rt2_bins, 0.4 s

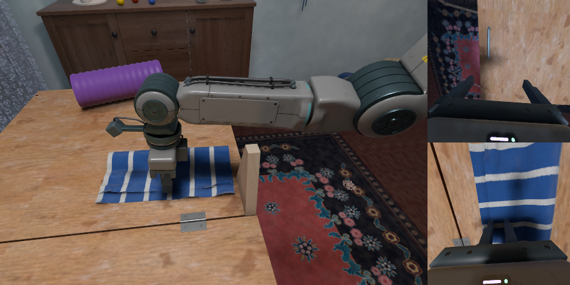R 667 -380 862, 7 0 -100, -1 -100 0, 22. L 725 240 1070, 0 0 -100, 0 -100 0, 110. Camera 588 -12 1276, -5 -76 -64, -100 8 -2

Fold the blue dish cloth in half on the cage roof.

0 128 128 128 128 128 128 210 128 128 128 128 128 128 0
